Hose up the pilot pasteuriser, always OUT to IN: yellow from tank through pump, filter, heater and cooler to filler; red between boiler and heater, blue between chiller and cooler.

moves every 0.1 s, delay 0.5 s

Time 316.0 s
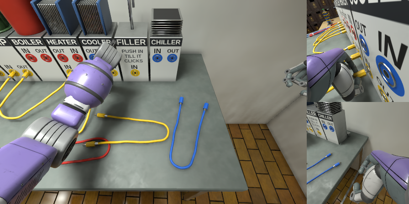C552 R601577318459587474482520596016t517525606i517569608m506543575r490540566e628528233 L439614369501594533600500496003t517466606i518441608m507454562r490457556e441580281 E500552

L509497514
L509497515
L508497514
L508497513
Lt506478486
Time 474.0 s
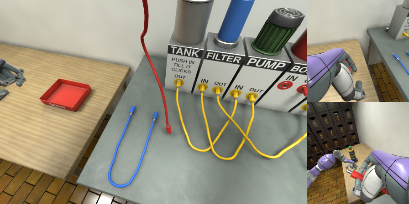C552 R484500299447571453435500576002t518535605i519560607m507544563r490543556e590503287 L402577318542587474482479404016t517475606i517431608m506457574r490460566e379549236 E500552

hold
hold
hold
B497500495
B490500482
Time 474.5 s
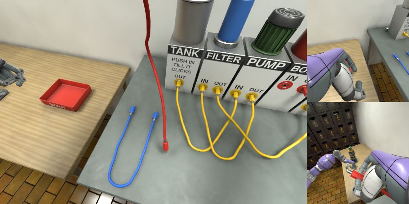C552 R484500299446571454435500576002t518535605i519560607m507544563r490543556e590503287 L402577318542587474482479404016t517475606i517431608m506457574r490460566e379549236 E500552

B482501465
B474502450
B469502440
B468502439
B472502446
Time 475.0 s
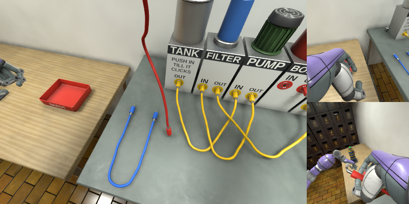C552 R484500299446571454435500576002t518535605i519560607m507544563r490543556e591503285 L402577317542587474482479404016t517475606i517431608m506457574r490460566e379549236 E500552

B479501459
B488500477
hold
hold
hold
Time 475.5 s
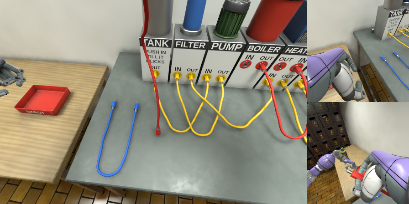C552 R484500299446571454435500576002t518535605i519560607m507544563r490543556e591503285 L402577318541587474482479404016t517475606i517431608m506457574r490460566e379549237 E500552

hold
hold
hold
hold
hold
